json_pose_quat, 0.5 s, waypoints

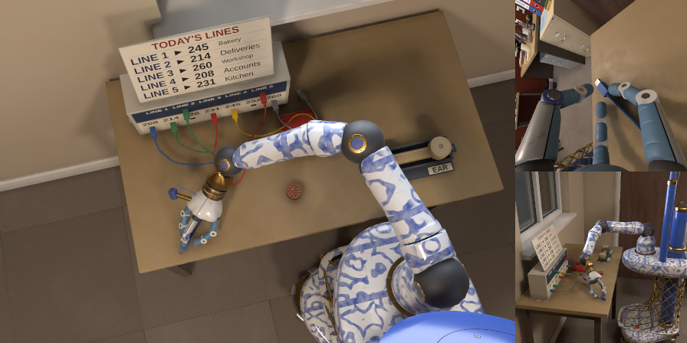R 310 525 29, -54 58 -61, 42 -44 -80, 27, tips 0 -22 146, 19 10 146, -18 11 146. Base. Camera 76 387 1510, 24 -5 -97, -23 -97 -1
{"arm": {"position": [0.310, 0.525, 0.029], "rotation": [0.414, -0.832, -0.333, 0.160], "gripper": 0.027, "thumb": [0.000, -0.022, 0.146], "index": [0.019, 0.010, 0.146], "middle": [-0.018, 0.011, 0.146]}, "base": [0.000, 0.000, 0.000]}

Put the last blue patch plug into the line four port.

{"arm": {"position": [0.308, 0.528, 0.019], "rotation": [0.413, -0.831, -0.336, 0.161], "gripper": 0.028, "index": [0.018, 0.011, 0.147]}}
